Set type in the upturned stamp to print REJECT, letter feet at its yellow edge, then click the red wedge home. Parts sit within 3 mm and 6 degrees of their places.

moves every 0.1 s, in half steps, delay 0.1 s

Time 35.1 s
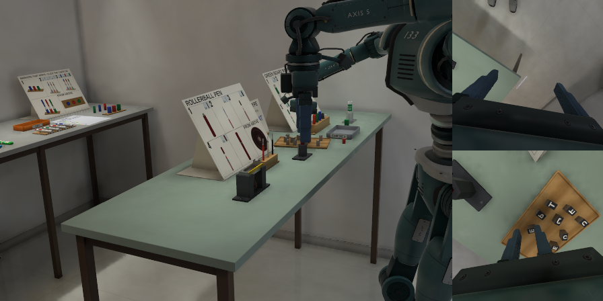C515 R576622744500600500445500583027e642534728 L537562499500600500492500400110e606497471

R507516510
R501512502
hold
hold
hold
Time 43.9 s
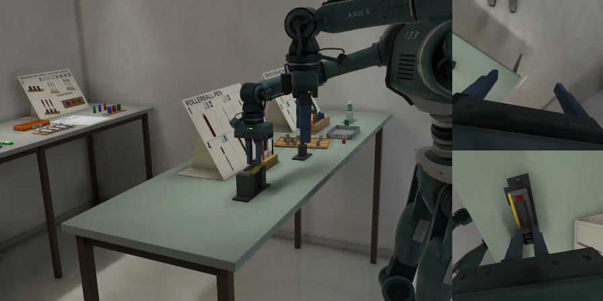C515 R518614621499600500412500548019e572552673 L537562499500600500492500400110e606497471

R500500500500500500500
hold
R501494498
R500486500
R502478507
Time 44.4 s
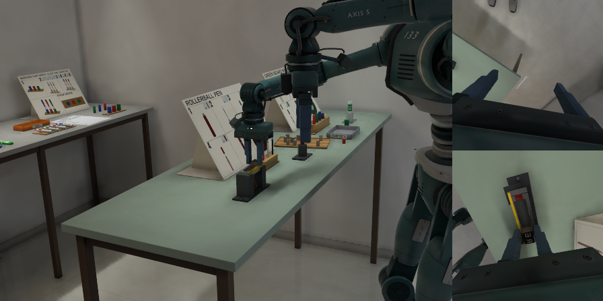C515 R518614621500600500412500548026e572552674 L537562499500600500492500400110e606497471

R505476520
R508474538500498500500
R513472558500494500500
R519468580500492500500
R524464598500490500500
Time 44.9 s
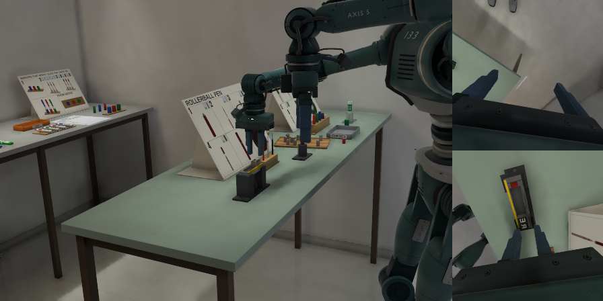C515 R520607628500600500411500546026e574549681 L537562499500600500492500400110e606497471

R527462608500488500500
R530464613500488500500
R533470616501488498500
R535478618501488498500
R537488619500488500500
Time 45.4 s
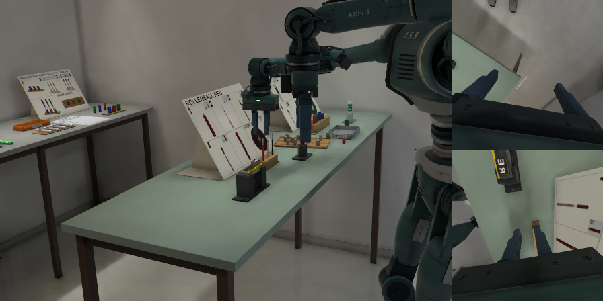C515 R527598657500600500407500537026e587544702 L537562499500600500492500400110e606497471

R541498618502488501500
R544504617501488498500
R544510617501488498500
R544516617500488500500
R546520615500488500500
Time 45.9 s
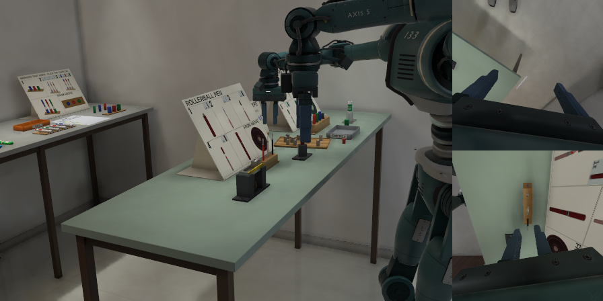C515 R537597688500600500404500527026e606541718 L537562499500600500492500400110e606497471

R545524613500488500500
R545528611502488501500
R548532609502488501500
R548536609500488500500
R548542607500488500500
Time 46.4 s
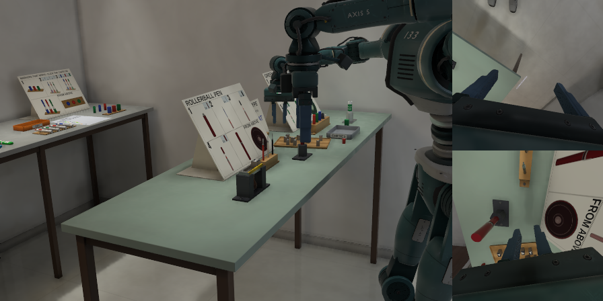C515 R549604718500600500401500516026e624539725 L537562499500600500492500400110e606497471

R547548605500488500500
R546550601500488500500
R544550594502490501500
R539544582502490501500
R532536570500492500500
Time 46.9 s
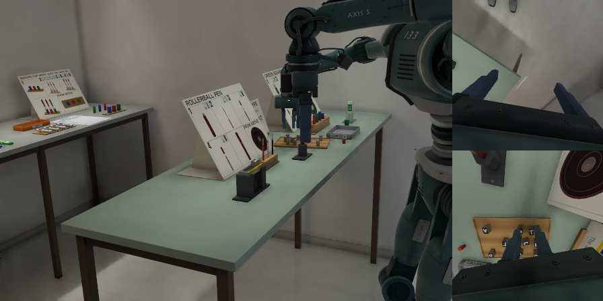C515 R562616745500600499400500506026e631539726 L537562499500600500492500400110e606497471

R523528550
R514522531502498501500
R508518515
R503514505
R500510500
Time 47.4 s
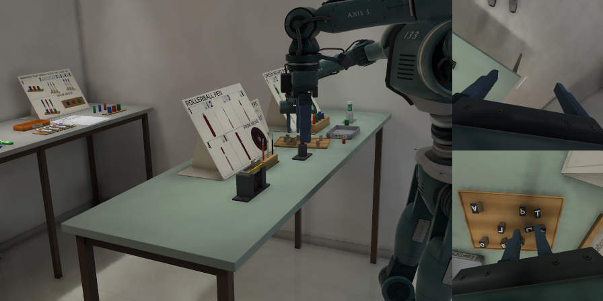C515 R567624757500600500400500502026e630541726 L537562499500600500492500400110e606497471

hold
hold
hold
R498508499
R496518499
R499524498
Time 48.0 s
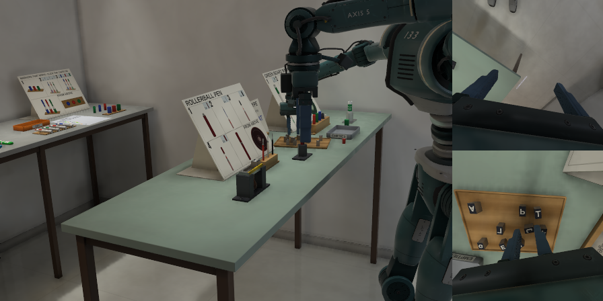C515 R567625757500600500400500502026e630542726 L537562499500600500492500400110e606497471

R498524499
R500520500
R500514500
hold
hold
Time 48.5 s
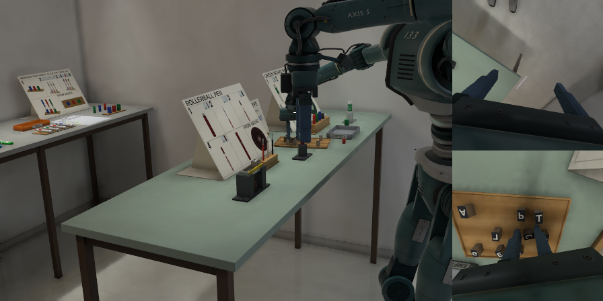C515 R567631757500600500400500502026e628545725 L537562499500600500492500400110e606497471

R500500500
hold
R500500500499500498474
hold
R498500499500500500500
hold
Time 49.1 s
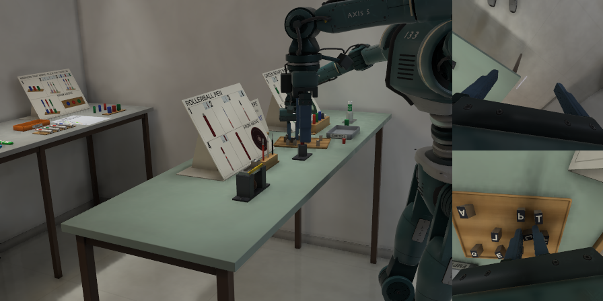C515 R567631757501600500400501502019e627545725 L537562499500600500492500400110e606497471

R502498501
R502492501
R500482500
R500470500
R500464500
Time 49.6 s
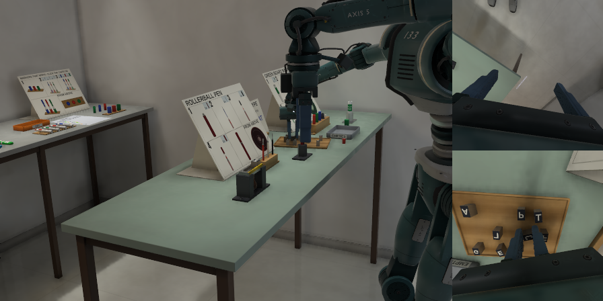C515 R567629757500600500400500501019e628544725 L537562499500600500492500400110e606497471

R500468500
R498478499
R500488500
R500496500
hold
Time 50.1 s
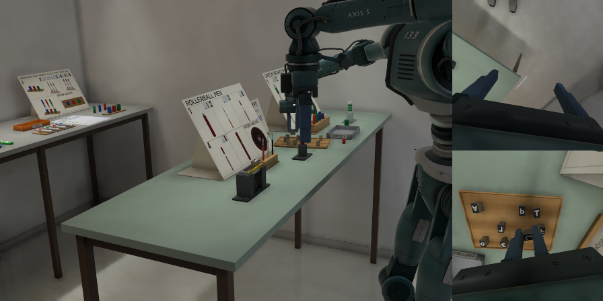C515 R567622757500600500400500502019e630541726 L537562499500600500492500400110e606497471

hold
R498496493
R494488484
R487480467500504500500
R477474450500506500500e501484502
R468464429500508500500
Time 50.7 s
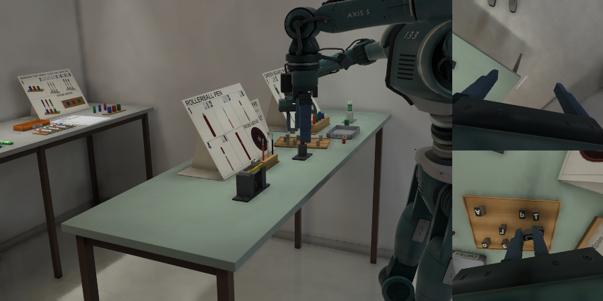C515 R566620753500600500400500503019e631540726 L537562499500600500492500400110e606497471

R465456413500510500500
R460452399500510500500
R456450392500510500500
R453454387498512499500
R454460385498514499500
